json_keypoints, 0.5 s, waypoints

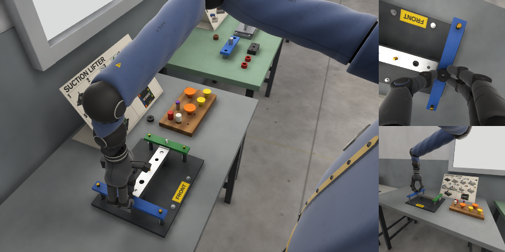R 612 207 104, -1 0 -100, -45 89 1, 19, tips 0 -21 176, 15 21 178, -15 21 178. Base. Camera 180 466 856, 43 -56 -71, -79 -61 0
{"arm": {"points": [613.5, 207.4, 224.0, 620.7, 189.9, 103.9, 603.0, 225.1, 104.2], "thumb": [0.0, -21.0, 175.9], "index": [15.2, 20.8, 178.0], "middle": [-15.2, 21.0, 177.8]}, "base": [0.0, 0.0, 0.000]}

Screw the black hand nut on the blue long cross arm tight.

{"arm": {"points": [611.6, 207.1, 225.1, 604.3, 197.6, 105.1, 615.9, 219.1, 105.1], "thumb": [0.0, -1.3, 167.6], "index": [15.2, 4.8, 172.4], "middle": [-15.2, 6.0, 172.3]}}
